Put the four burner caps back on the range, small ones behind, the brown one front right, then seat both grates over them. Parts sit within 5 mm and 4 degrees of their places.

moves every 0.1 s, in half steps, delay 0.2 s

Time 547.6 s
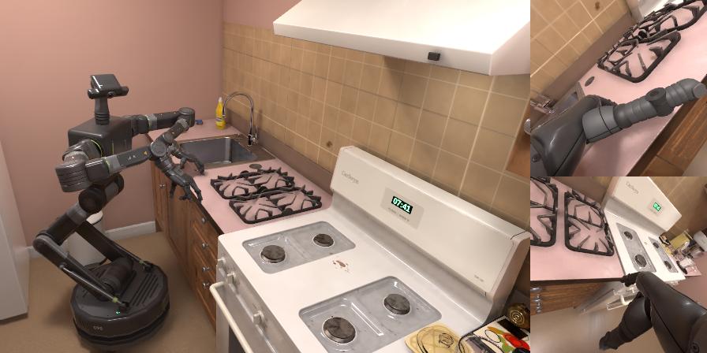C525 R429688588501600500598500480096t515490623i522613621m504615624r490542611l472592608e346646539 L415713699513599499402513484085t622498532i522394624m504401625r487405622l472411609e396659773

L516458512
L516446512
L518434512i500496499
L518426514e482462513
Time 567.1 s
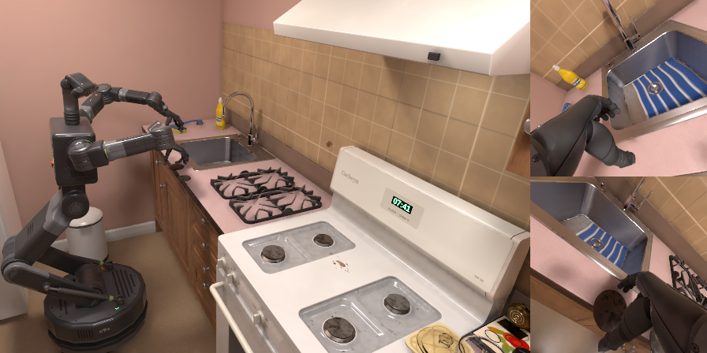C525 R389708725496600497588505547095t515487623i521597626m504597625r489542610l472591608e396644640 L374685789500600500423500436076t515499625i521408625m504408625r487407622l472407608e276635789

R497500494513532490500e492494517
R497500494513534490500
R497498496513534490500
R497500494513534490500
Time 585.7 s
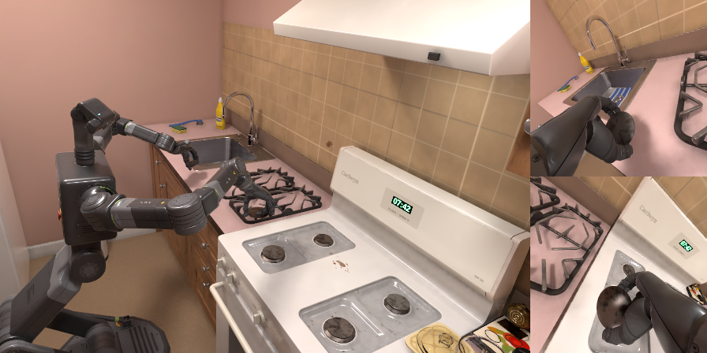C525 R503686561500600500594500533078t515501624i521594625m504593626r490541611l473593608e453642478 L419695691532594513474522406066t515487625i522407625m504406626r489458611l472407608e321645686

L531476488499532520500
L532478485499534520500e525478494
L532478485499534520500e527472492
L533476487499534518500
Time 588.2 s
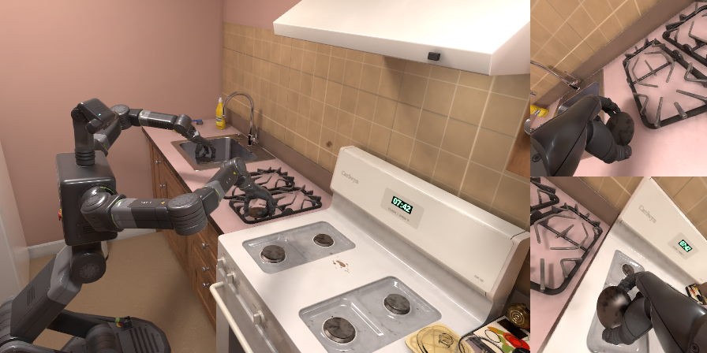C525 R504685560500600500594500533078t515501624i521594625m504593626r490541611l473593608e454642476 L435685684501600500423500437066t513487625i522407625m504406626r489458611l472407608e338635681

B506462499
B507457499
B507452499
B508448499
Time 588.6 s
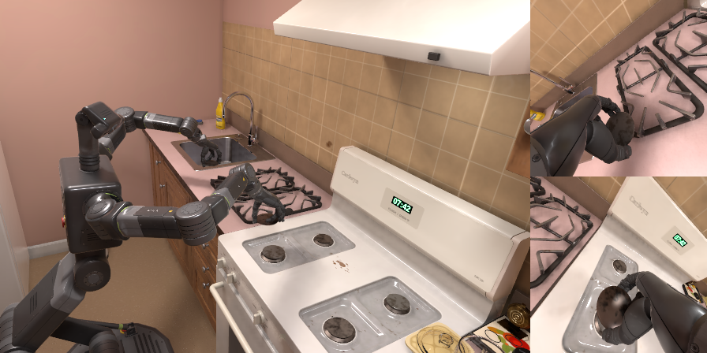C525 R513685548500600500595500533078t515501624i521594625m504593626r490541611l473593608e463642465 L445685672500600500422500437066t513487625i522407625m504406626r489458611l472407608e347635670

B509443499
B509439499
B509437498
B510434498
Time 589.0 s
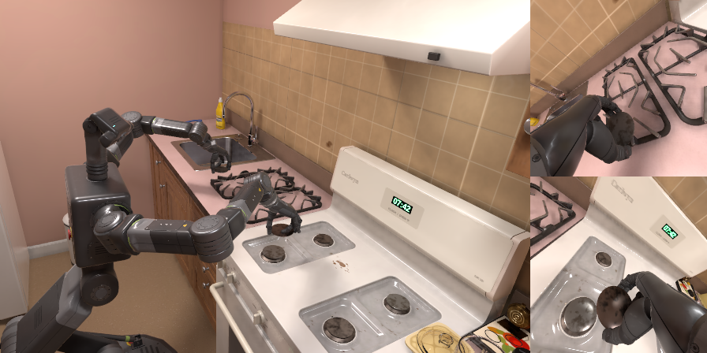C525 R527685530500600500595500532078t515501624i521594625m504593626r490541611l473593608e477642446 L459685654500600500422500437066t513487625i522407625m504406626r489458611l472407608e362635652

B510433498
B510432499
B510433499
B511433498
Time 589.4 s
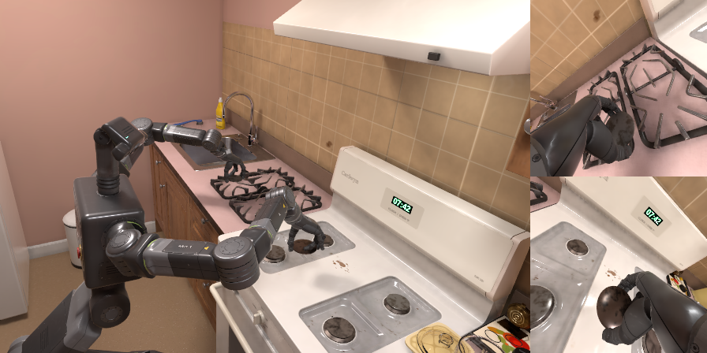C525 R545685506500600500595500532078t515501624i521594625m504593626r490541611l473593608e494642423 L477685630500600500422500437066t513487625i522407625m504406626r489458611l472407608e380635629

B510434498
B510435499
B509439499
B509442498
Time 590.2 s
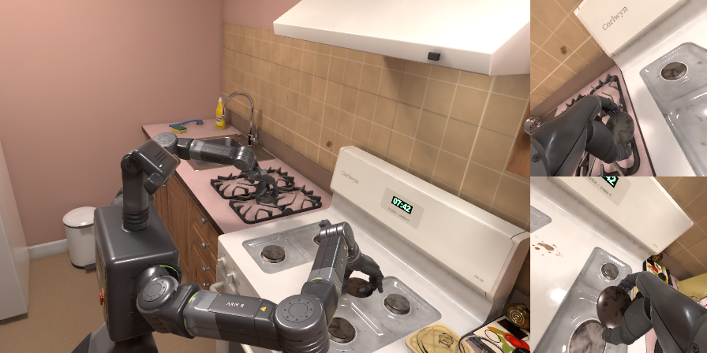C525 R577686462500600500595500531078t515501624i521594625m504593626r490541611l473593608e527642377 L511685587500600500421500438066t513487625i522407625m504406626r489458611l472407608e415635585

B505466499
L494498503500500498500 B504472500
B503478500
B502485499
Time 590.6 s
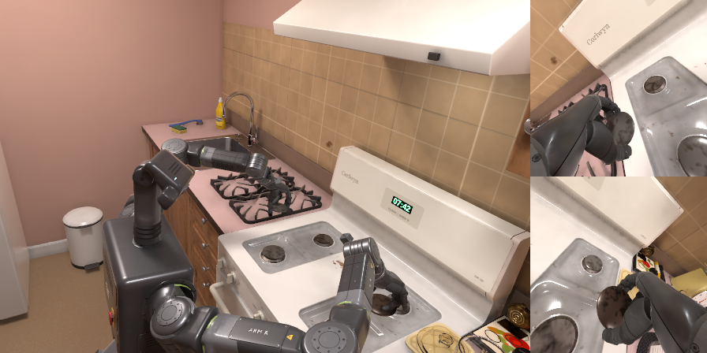C525 R590686444500600500595500531078t515501624i521594625m504593626r490541611l473593608e537642363 L524685570499600500421500438066t513487625i522407625m504406626r489458611l472407608e426635570

B502491499
hold
hold
hold
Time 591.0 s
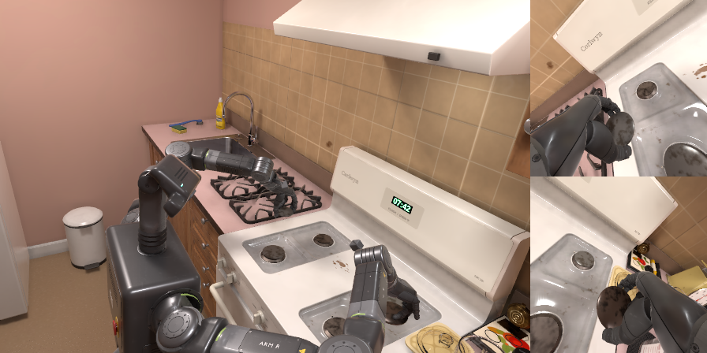C525 R594686438500600500595500531078t515501624i521594625m504593626r490541611l473593608e541642357 L528685563500600500421500439066t513487625i522407625m504406626r489458611l472407608e430636564

hold
hold
L500496498
hold
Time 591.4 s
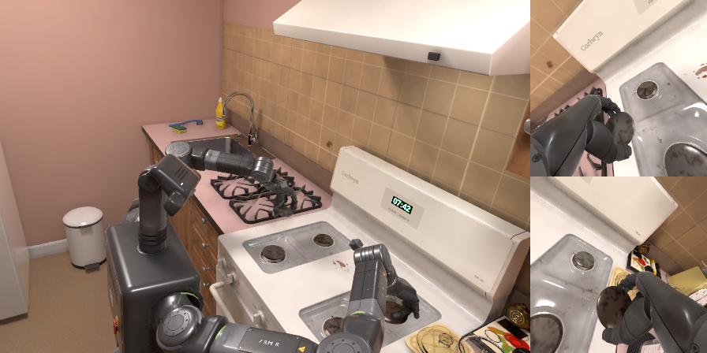C525 R594685439500600500595500531078t515501624i521594625m504593626r490541611l473593608e542642357 L528685564500600500421500439066t513487625i522407625m504406626r489458611l472407608e430635564

hold
hold
R479502507500498500500 L518502499500502498500
R458510518502496500500 L542506500
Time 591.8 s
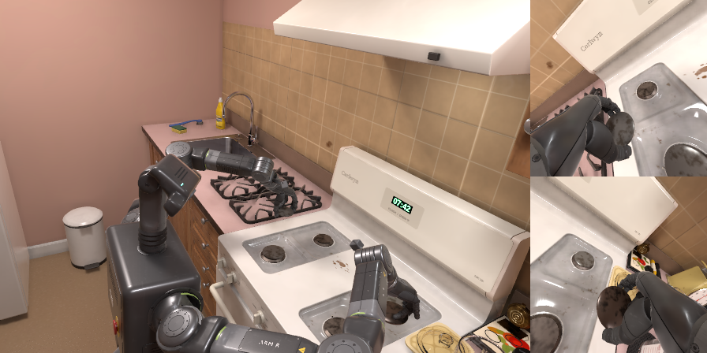C525 R594686439500600500595500530078t515501624i521594625m504593626r490541611l473593608e542642357 L528685564500600500421500439066t513487625i522407625m504406626r489458611l472407608e430635564

R437518529502494500500 L567512501499504496500
R422522535502492500500 L583514502501504494500
R411524541502490500500 L593518503501504494500e581508474
R413526541502490500500e507496521 L595516503501504494500
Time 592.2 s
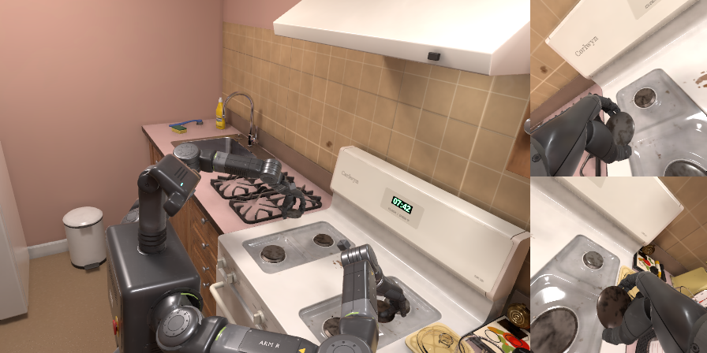C525 R585689443500600501594500534078t515501624i521594625m504593626r490541611l473593608e542642357 L539687564502600499420501440066t513487625i522407625m504406626r489458611l472407608e438636563

R426534533502492500500 L595516503501506492500
R443540526502494500500 L593518501501506492500
R467542513 L577530501501504494500
R486536504 L561538502501502494500
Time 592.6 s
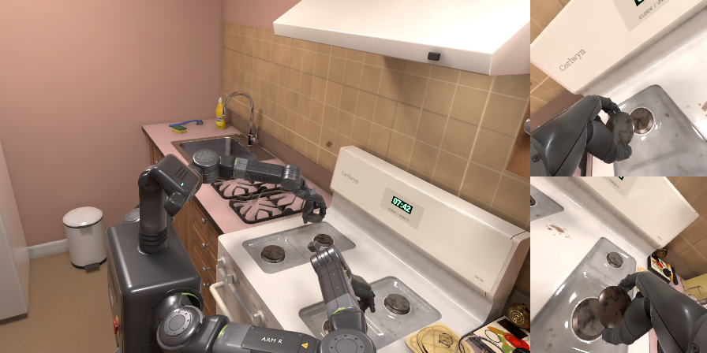C525 R569696451501600502592498539078t515501624i521594625m504593626r490540611l473593608e543642360 L559692565506600499418504443066t513487625i522407625m504406626r489458611l472407608e455639557

R498518498 L531538502
R498504498 L508532501
L496516501
hold
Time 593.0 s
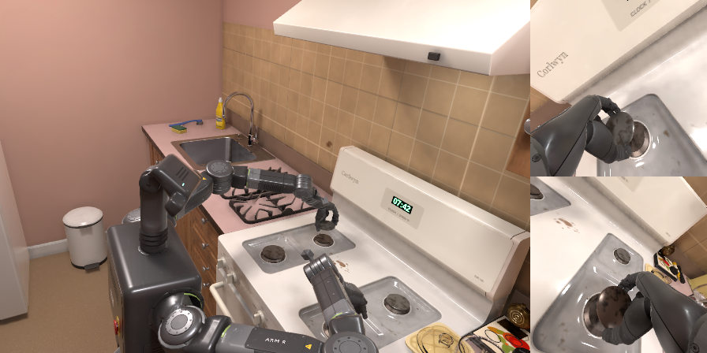C525 R567702452500600502592499540078t515501624i521594625m504593626r490540611l473593608e545645362 L571700565508600499417506445066t513487625i522407625m504406626r489458611l472407608e466646551

L498498498
hold
hold
hold
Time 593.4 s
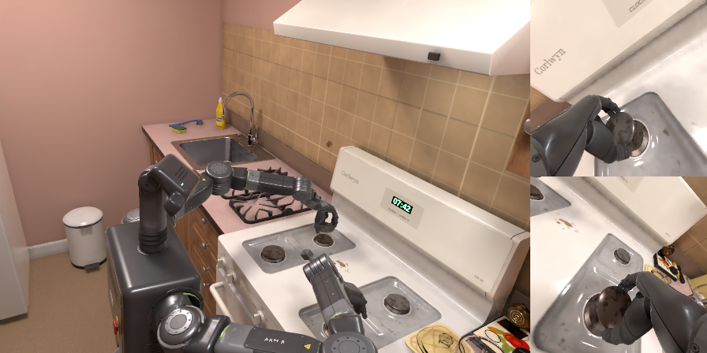C525 R566702452501600503592499540078t515501624i521594625m504593626r490540611l473593608e544646362 L570702565509600499417507445066t513487625i522407625m504406626r489458611l472407608e466647552

R498514500 L498514500
R500532500 L498530500
R500542500 L498540500e506514497
R500536500 L498536500
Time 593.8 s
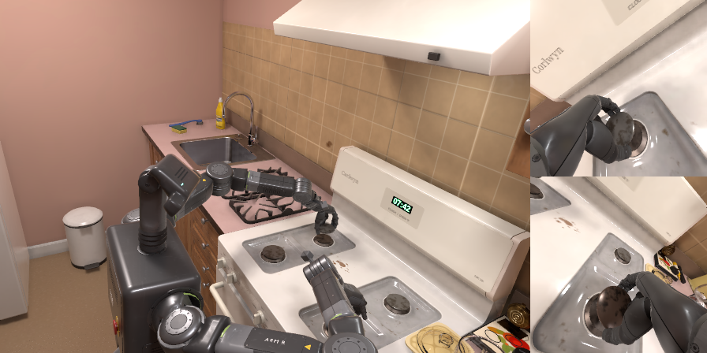C525 R566704452500600502592499540078t515501624i521594625m504593626r490540611l473593608e545646362 L570704565509600499417507444066t513487625i522407625m504406626r489458611l472407608e466648552

R498528500 L498528498
R496520501 L496520499
R498514500 L496514499
R498512498e501500504 L496512501
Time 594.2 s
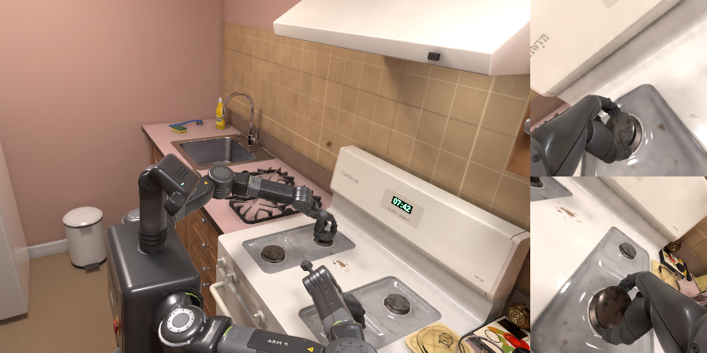C525 R567712453500600502592499540078t515501624i521594625m504593626r490540611l473593608e546650363 L571712565509600499417507444066t513487625i522407625m504406626r489458611l472407608e467651551

L498506500498500500500
Rt500507501r500502500
Rt501512501r499504500
Rt501516501 Lt503482499
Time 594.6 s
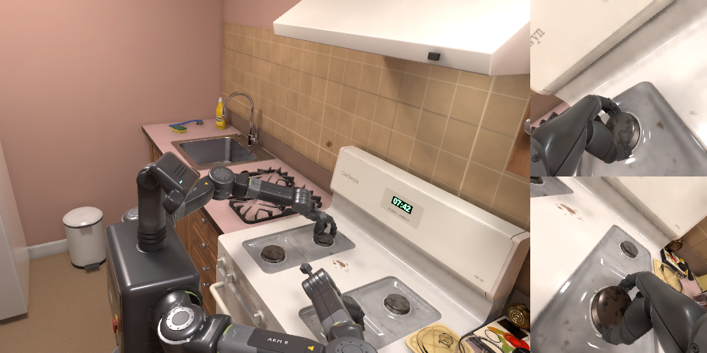C525 R567714453501600503592498540078t515501624i521594625m504593626r490540611l473593608e546650363 L570714565509600499417506444066t513487625i522407625m504406626r489458611l472407608e468652551

Rt501521500r499504501
Rt503499502i500501501m500509500r499502501l501500500
Rt508492500i500506499r500500501l501500500
Rt507489498i500508498m501510499r500498501 Lt502483498
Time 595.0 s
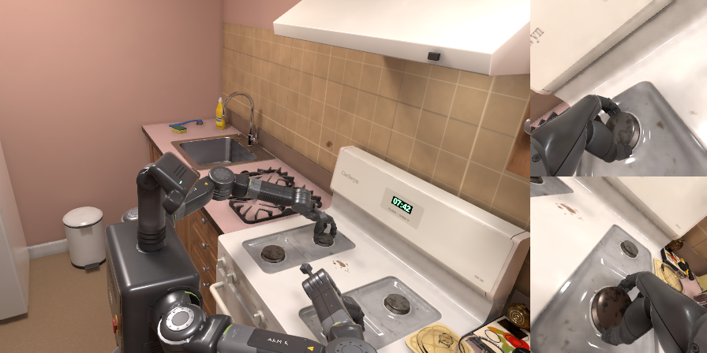C525 R567714453500600502592499540078t515500624i521593625m504592626r489544610l472593608e546650363 L570714565508600498417506444066t514487626i522407625m504406626r489458610l472407608e468652551

Rt505481494i500509498m500510499r501496500l501500500 Lt501483498
R498500500t497485495i500503500m500509499r501496500
Rt495490496r501497499
Rt494495498i500500501m500504500r500499500
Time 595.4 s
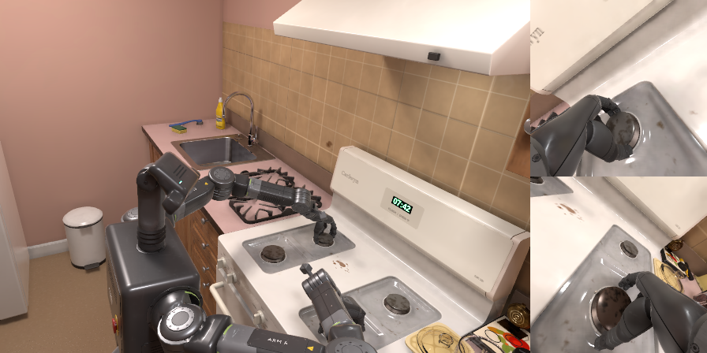C525 R567714453500600502592499540096t522483622i521603624m505606625r490541611l472593608e546650363 L570714565508600498417506444066t514487626i522407625m504406626r490458611l472407608e468652551

R498500498i500502500m500503500r500503501
Rt498499499i500504499m500503500r499504501
Rt499497499i500506498r499504500
Rt500499500r500504501
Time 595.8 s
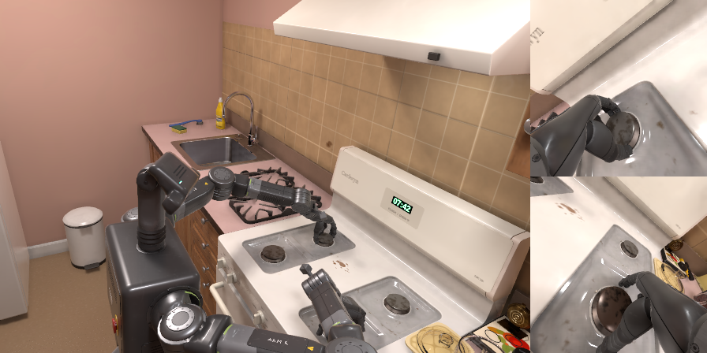C525 R567715453500600502592499540096t516478619i521604625m505611625r490539609l472593608e546650363 L570714565508600498417506444066t514487626i522407625m504406626r490458611l472407608e468652551

Rt500499500i501504498r499505502
Rt500496498r500505504
Ri500502499 Lt500508499i500501501m500493500l501500500
Ri500499501r500501502 Lt502517499i500493499m500491499l501500500
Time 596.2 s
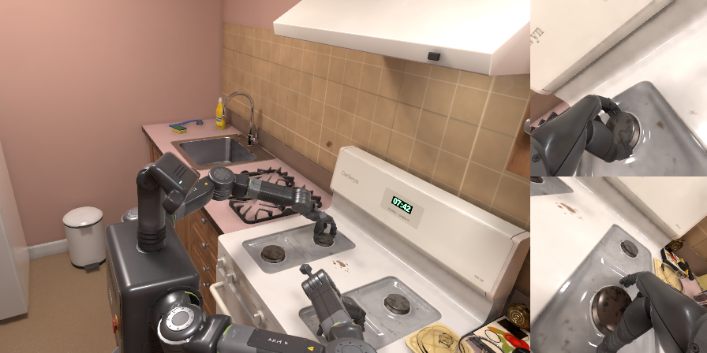C525 R567715452500600502592499540096t516480620i522610622m505612625r489543609l472593608e546651363 L570714565508600498417506444066t514487626i522407625m504406626r489458611l472407608e468652551

Rt500500501r500500502 Lt507511500i500491498m500490499l499500500
Rt500501501i500500501r500498501 Lt505507501i500491498m500490499l499500500
R498500500t500500501r500497501 Lt499506500m500492499
Rt500499499 Lt496509498m500494499
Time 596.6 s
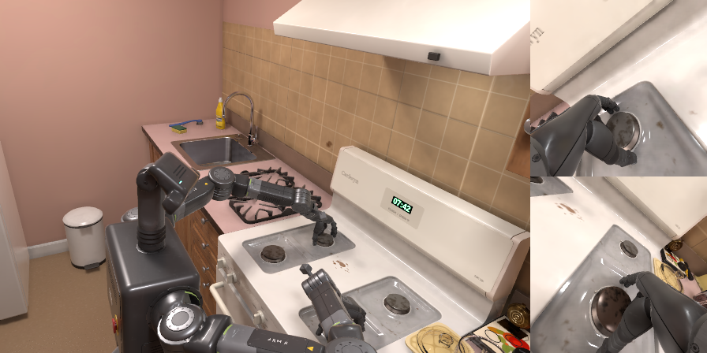C525 R567714452501600502592498540096t516477618i522610623m505612625r489542610l473593608e546650363 L570714565509600498417506444088t519500625i522399624m504396625r490458610l472408608e468652551

Rt500498499r500500501 Lt495513496i500499500m500496500
Rr499503501
Rt500501501r499504500 Li500499500m500498500r500499501
Rt500501500 Li501498500m500498500
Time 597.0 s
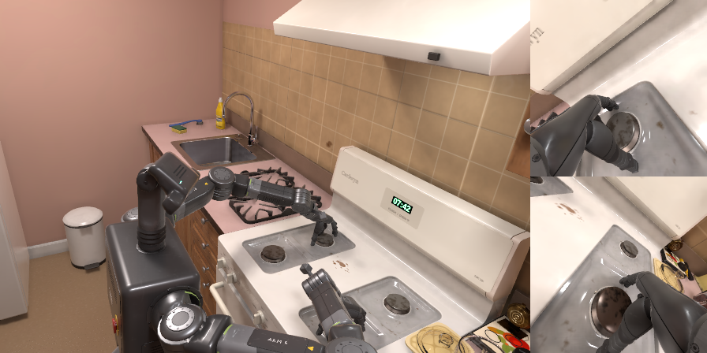C525 R567714453501600502592498540096t516476618i522610623m505612625r490539610l472593608e546650363 L570714565509600499417506444096t515512623i522396624m504388624r490458610l472409609e468652551

Rt500499500r499504501
Rr499505502 Li500497499
Rt500499500r499505503 Li500496499
Rr499504504
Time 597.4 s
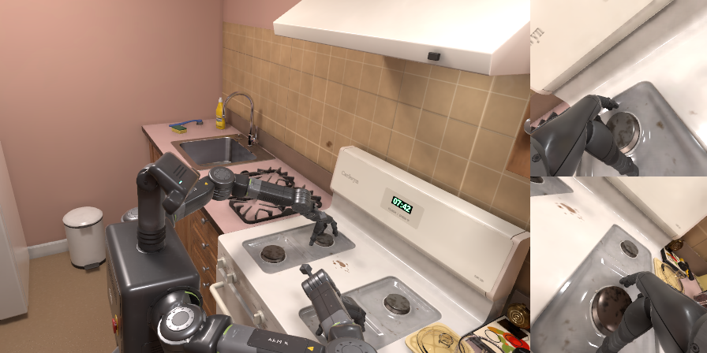C525 R567715453500600502592499540096t516477619i522610623m505612625r489541609l472593608e546650363 L570714565509600499417506444096t514515622i523394624m504386624r490458611l472409609e468652551

R498492500r500503504 L498494498i500496498r499499501
R500484498r500501503 L498484498502502500500
R500472498502500500500r501499502 L500470500t500499500
R500462498t500501500r501497499 L498458500t501496501i499500500r500500499
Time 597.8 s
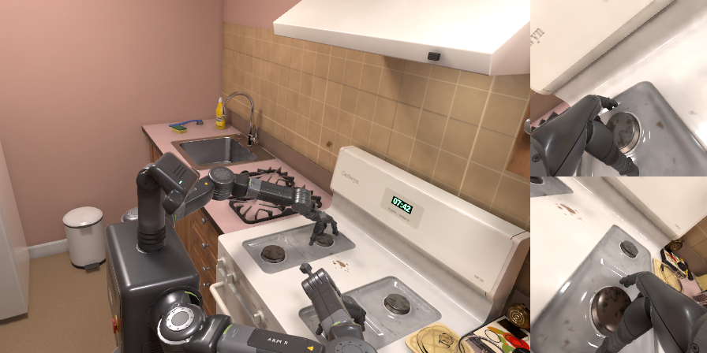C525 R567714453501600502592499540096t516477619i522610623m505612625r489544612l472593608e546650363 L570713565508600499417506445096t514516622i523389622m504386624r489457611l472409609e468652551

R498450498t500502501r500498498 L492444497t501495502i499501501
R499432494i500502499r500499498 L483428496r500500499
R507424479498500500500t499502501m499501499e485466478 L462428491500500502500t500497501i500499500e466458515
R519430451r500500499 L431448483e440456531
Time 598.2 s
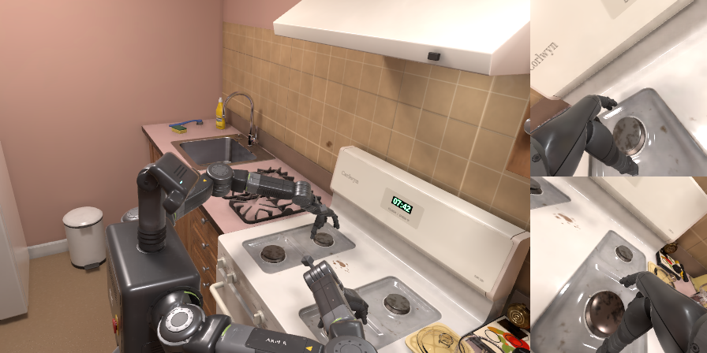C525 R567705452501600503592498540096t516478619i522610623m505612625r489542612l473593608e545648362 L570704565509600499417507445096t515512623i522388622m504386624r489458610l471409609e466649552

R529442431498502500500 L406470479501500504500
R530452425498502500500 L398476476501500504500r500500501
R527468434 L395486474499500506500e414482532
R522476453496500501500 L398484476499502506500e417484526
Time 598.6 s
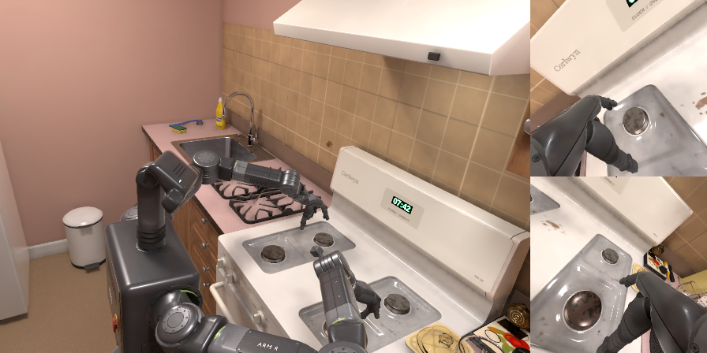C525 R571692441501600502592499539096t515479620i522610623m504613624r489542610l473593608e540642353 L555694562507600500417506445096t515509624i522388622m504386624r489458610l471409609e454640557

R512484472 L396484476499502506500e414488522
L396482478499502506500e416492518
R500496498 L398484478499500506500
L404486477499500506500
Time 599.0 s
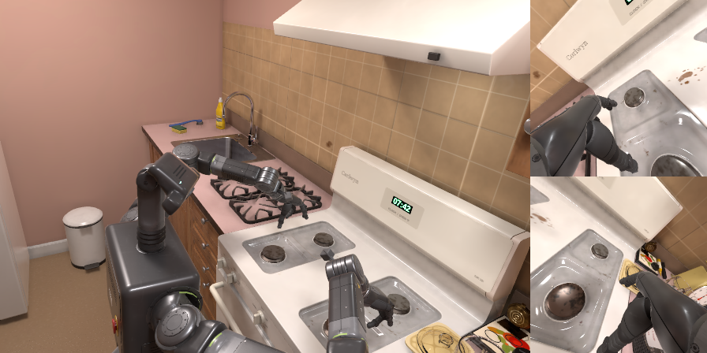C525 R575688432500600500592500539096t515479620i522610623m504613624r489542610l473593608e536644345 L533691557504600500416504446096t515509624i522388622m504386624r489458611l471409609e436637564

L421486481
L441490486501502504500
L464494491
hold
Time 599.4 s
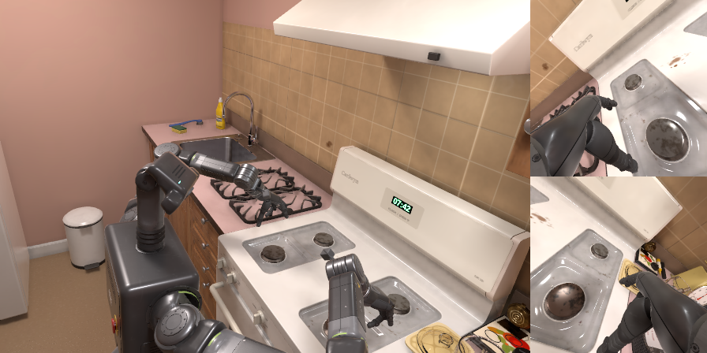C525 R575688433500600500592500539096t515479620i522610623m504613624r489542610l473593608e536644345 L515688553502600500416502446096t515509624i522388622m504386624r489458611l471409609e420638567

hold
hold
hold
hold
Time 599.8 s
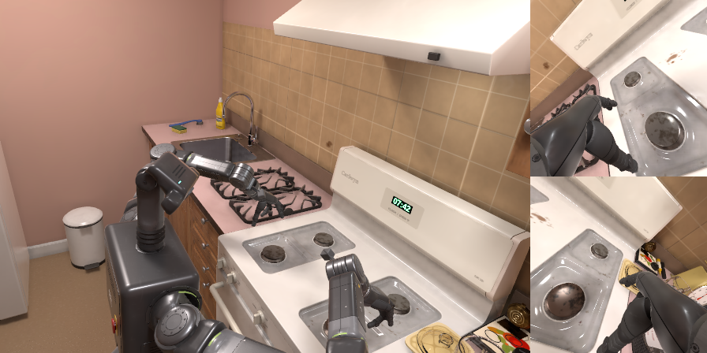C525 R575688433500600500592500539096t515479620i522610623m504613624r489542610l473593608e536644345 L512688552501600501416501446096t515509624i522388622m504386624r489458611l471409609e416639567

B500504500
B501510500
B501517500
B501524500
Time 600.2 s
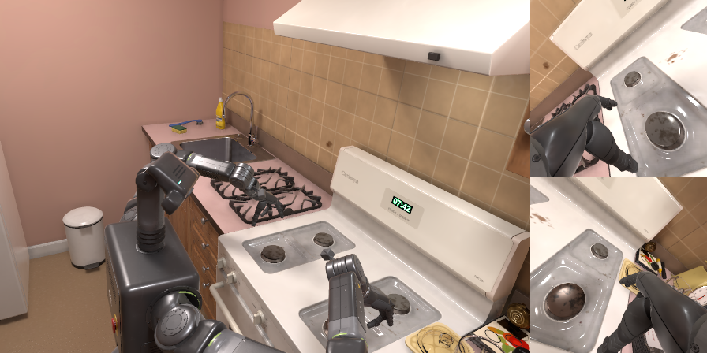C525 R575688433500600500592500539096t515479620i522610623m504613624r489542610l473593608e536644346 L512688553500600501416501446096t515509624i522388622m504386624r489458611l471409609e416639567

B501530500
B502536500
L496498501 B503542500
B503548500
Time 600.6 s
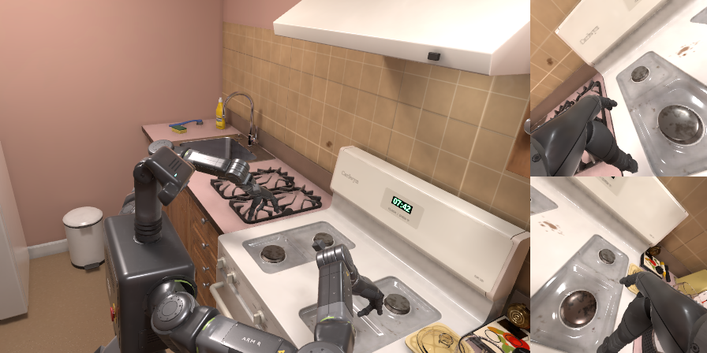C525 R571688442500600500592500539096t515479620i522610622m504613624r489542610l473593608e532643355 L508688561500600501416501446096t515509624i522388622m504386624r489458611l471409609e412639576

B503552500
B503557501
B503560501
B503564500
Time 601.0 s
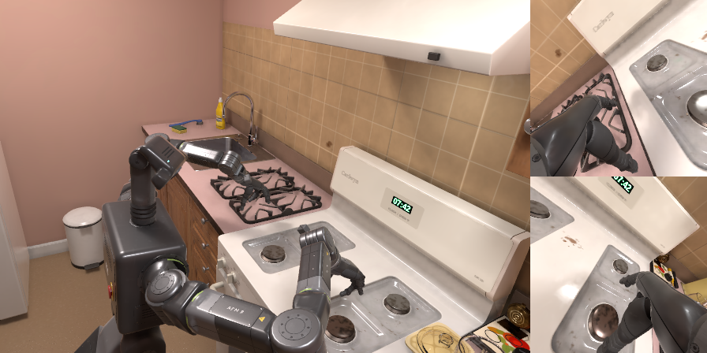C525 R562688463500600500592500539096t515479620i522610622m504613624r489542610l473593608e523644373 L498688583500600501416501446096t515509624i522388622m504386624r489458611l471409609e403639595

B503565500
B504567500
B504567500
B504567500
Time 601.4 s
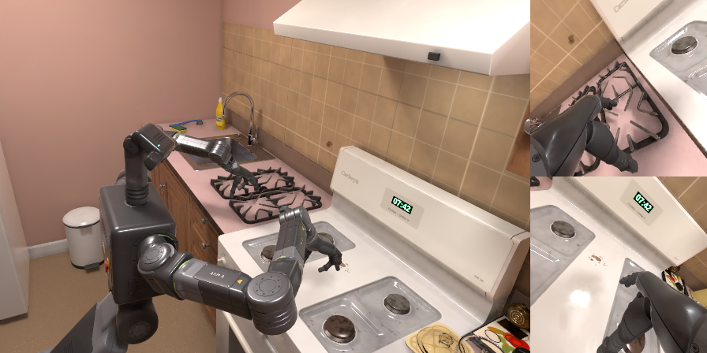C525 R549688489500600500592500539096t515479620i522610622m504613624r489542610l473593608e511644398 L486688608500600501416501446096t515509624i522388622m504386624r489458611l471409609e392639619

B503567501
B503564501
R497498496 B504564500
B504561500
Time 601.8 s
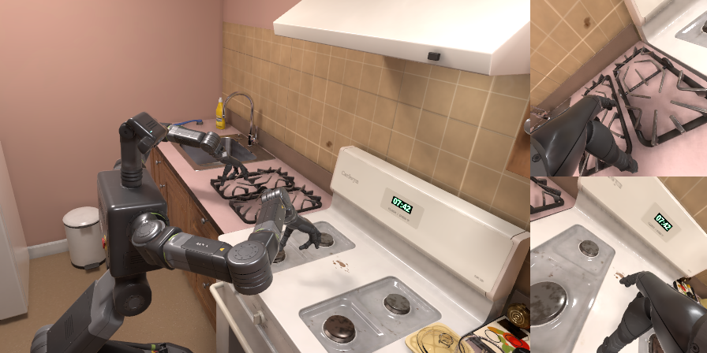C525 R537688516500600500592500539096t515479620i522610622m504613624r489542610l473593608e499644425 L473688635500600500416500446096t515509624i522388622m504386624r489458611l471409609e379639646

B503556500
B503553500
B502547500
B502543500
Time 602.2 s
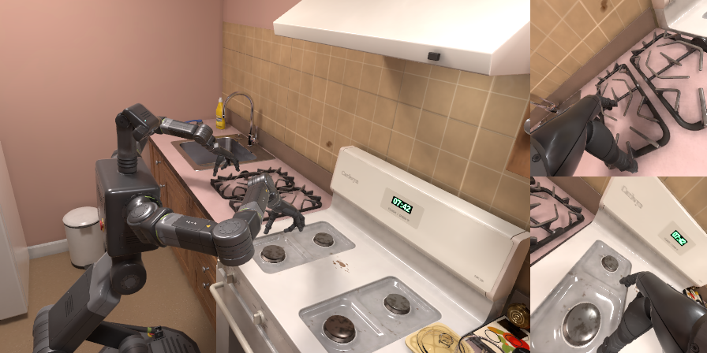C525 R526688540500600500592500539096t515479620i522610622m504613624r489542610l473593608e488644449 L462688659500600500416500446096t515509624i522388622m504386624r489458611l471409609e368639671

B502536500
B502531500
B501525501
B501518500
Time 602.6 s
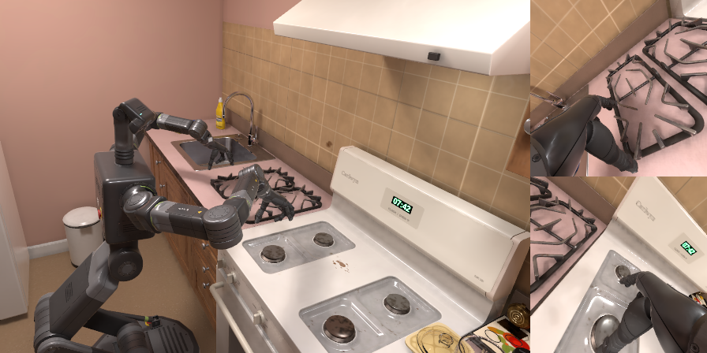C525 R518688556500600500592500539096t515479620i522610622m504613624r489542610l473593608e480644466 L455688675501600500416501446096t515509624i522388622m504386624r489458611l471409609e360639688

B501510500
hold
hold
hold
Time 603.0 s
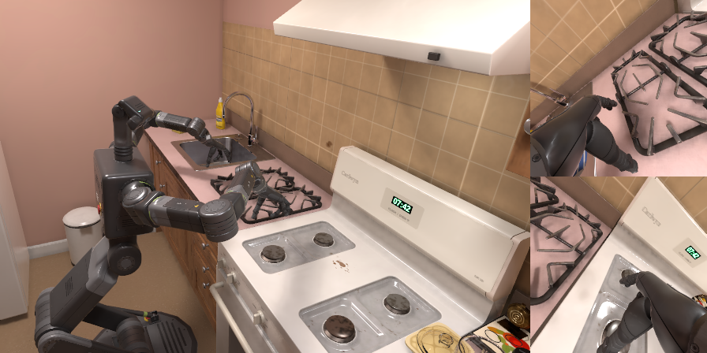C525 R515688562500600500592500540096t515479620i522610622m504613624r489542610l473593608e476644474 L452688682501600500416501446096t515509624i522388622m504386624r489458611l471409609e356639695

hold
hold
R501498510502508500500t500516505i499493503m500490501r498521509l500497501 L507498495502508500500t500495501i499509504m500511501r499479509l501504501
R507498519504516499500t500522505i499487503m500484501r498541511l500495501 L520498487502518500500t500489501i499515504m500517501r498459511l501505501
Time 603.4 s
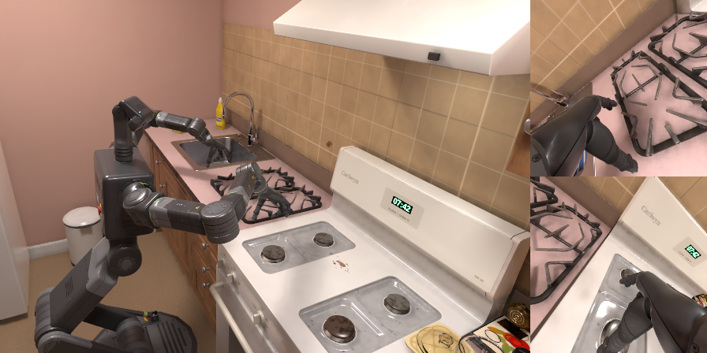C525 R516688561500600500592500539096t515479620i522610622m504613624r489542610l473593608e477644474 L452688681500600501416501446096t515509624i522388622m504386624r489458611l471409609e356639695

R510500531504526499500t500522503i500486502m500484501 L536498481504526501500t500487501i499515503m500517501r499463508l501504500
R513498539504532501500t500514500i500491500m500488500l500495500 L541500478506532501500t500489500i500510500m500512500
R514498544506536501500t500511500i500495499m500488500l500497500 L547500475506536499500t500491500m500512500
R514500544506536499500t500505500i500492499m500488500 L547500475506536499500t500493500i500507499m500512500l500500499
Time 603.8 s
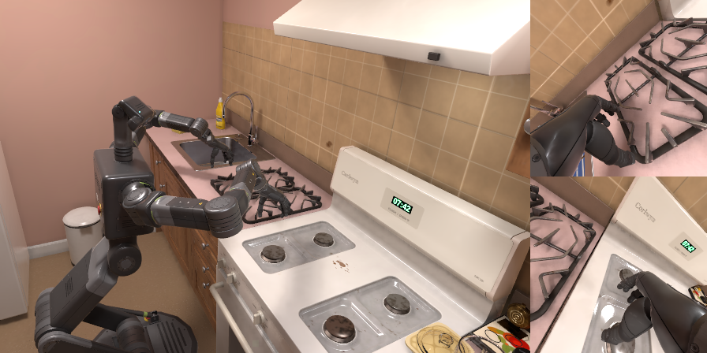C525 R517688566500600502596499526078t515502625i521594627m504597625r487580621l473587609e479642478 L457688678500600503409501458078t515497625i521405627m504403626r487420622l472415610e360638695

R512500543506536499500t500505500i500490500m500495500 L547498473506536499500t500498500i500510500m500505500
R514498542506536499500i500497500m500495500e517484566 L547496473506536501500t500498500i500504500m500505500e541492492
R514498542508536499500t500508500i500499500e513484567 L545496474506538501500i500504500e543490490
R514498542508536499500t500501500i500499500m500498500 L545498474506538499500t500496500
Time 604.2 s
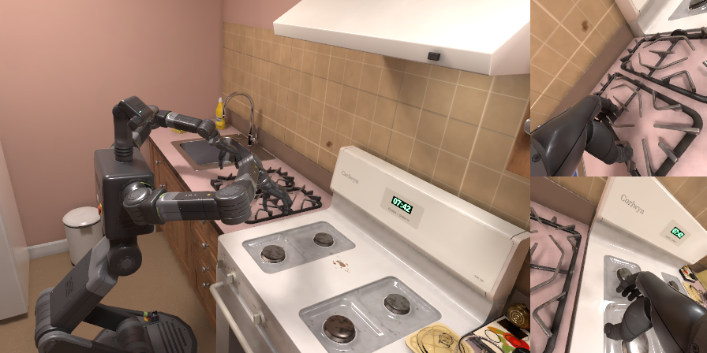C525 R521688576501600507600499500060t515510624i521585626m504585625r487583621l473585609e484640492 L468688673501600507401502484060t515490625i521415626m504415626r487417621l472415609e368638694

R514498542506536499500t500504500i500497500m500499500 L547500473506536499500t500500499i500501500
R514498544506536501500t500497500 L547498473506536499500t500496500i500502500m500502500
R514498544506536501500 L547500473506538499500t500501500i500501500m500500499
R514498544506536499500 L547498473506538499500t500501500
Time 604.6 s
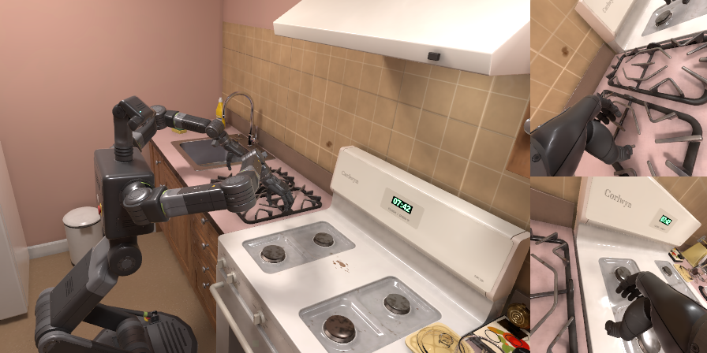C525 R525688585503599511597500474054t515515624i521583626m504583625r487583621l473585609e487638506 L478688668502599511401501511056t515488625i521417626m504418626r487417621l472415609e377637692

R514500542506536499500 L545498474506536501500m500499500
R514498542508536499500 L545498474506536501500
R514498542508536499500 L547500475506536501500
R512498545506536499500e487500579 L547498475506536499500
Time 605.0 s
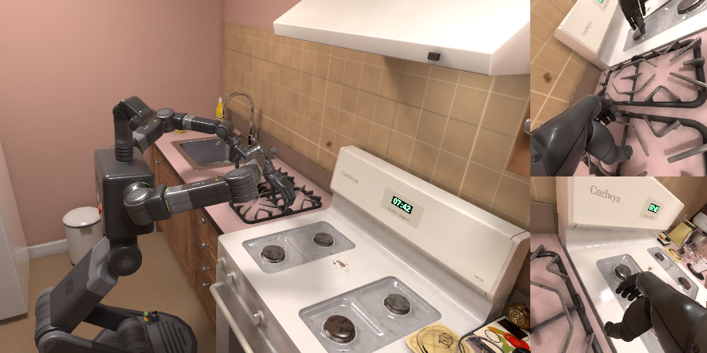C525 R529688595506599514586502450056t515512624i521583626m504582625r487583621l473585609e488638521 L488688662505599514407500537056t515489625i521418626m504418625r487417621l472415609e388639689

R512498545506536501500 L545498474506538499500
R514498544506536499500 L545498474506538499500
R514500542506536499500 L547500473506536501500e561516461
R514502540506536499500 L547498473506536501500e562512455
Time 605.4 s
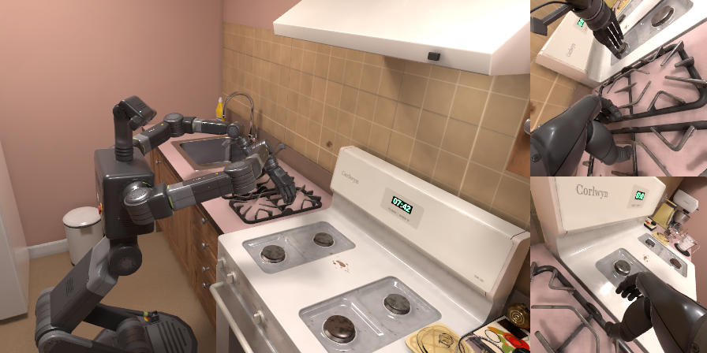C525 R532688603510598517572504431056t515512624i521583626m504582625r487583621l473585609e486639537 L497689658509598516418498558056t515489625i521418626m504418625r487417621l472415609e399643684

R509520533506528499500 L547498473508538501500e565512446
R505536522504520499500 L545498476506536499500
R501544508 L535520477506530499500
R500538500502504500500 L524542483504520499500
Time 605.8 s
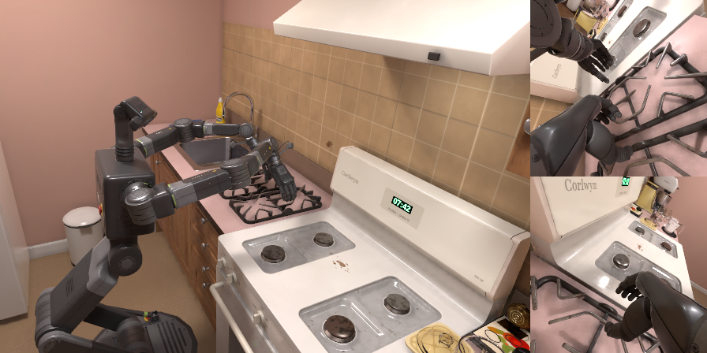C525 R535691613514597518552508415056t515512624i521583626m504582625r487583621l473585609e481643553 L508689652513598518440493579056t515489624i521418626m504418625r487417621l472415609e412645675

R500520498 L513544490502510500500
L504536497
L498520500
hold
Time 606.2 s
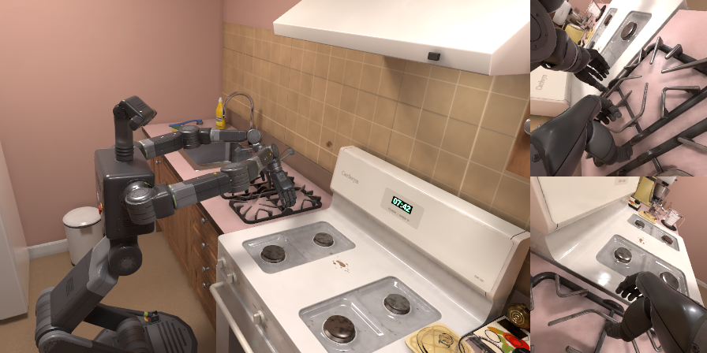C525 R536698613515597518549509413056t515512624i521583626m504582625r487583621l473585609e481648556 L513697649515597518450492586056t515489624i521418626m504418625r487417621l472415609e420651667

hold
R498498498
hold
hold
hold
